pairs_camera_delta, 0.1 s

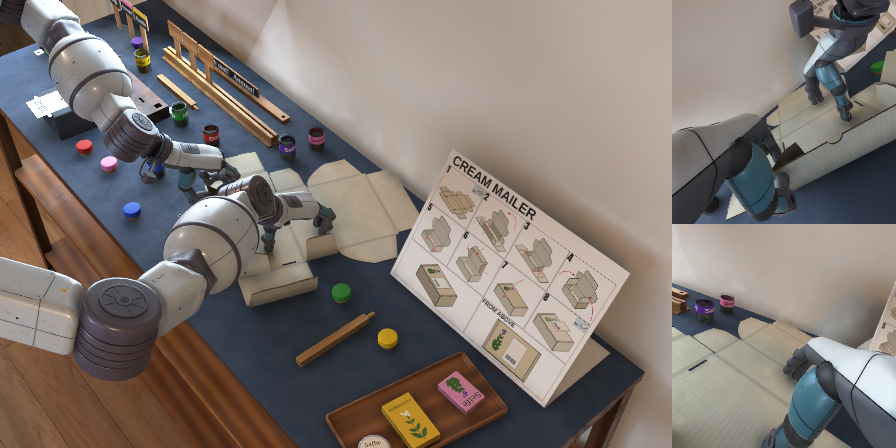R -89 22 1808, -5 57 82, 88 -37 31, 101, tips 21 -3 153, 30 118 154, 6 118 154. L -270 -63 1858, 14 66 74, -91 38 -17, 6, tips 25 -39 131, 27 -77 132, 9 -54 86. Base. Camera 1324, 0 -70 -71

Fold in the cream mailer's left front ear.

R: position x=+0 y=+13 z=+13 rotation rx=+0.5 ry=-0.1 rz=+0.2 grip=-4 thumb thumb_x=+2 thumb_y=+4 thumb_z=+1 index index_x=+0 index_y=+0 index_z=+0 middle middle_x=-1 middle_y=+0 middle_z=+0 | L: position x=+5 y=+10 z=-6 rotation rx=-1.0 ry=-0.7 rz=+1.4 grip=-6 thumb thumb_x=+2 thumb_y=-8 thumb_z=-3 index index_x=+1 index_y=+6 index_z=-2 middle middle_x=+0 middle_y=+0 middle_z=-4 | base forward=+0 left=+0 turn_left=+0.0
